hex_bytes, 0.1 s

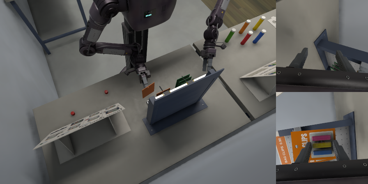R 48 894 451, 25 3 -97, 6 100 5, 52. L 416 913 599, -8 55 -83, -3 -83 -55, 70. Base. Camera 1828, 0 90 44, 100 0 0

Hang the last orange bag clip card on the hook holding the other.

7598107E585186F7D28B88057FD7FF8008008005DD800800800
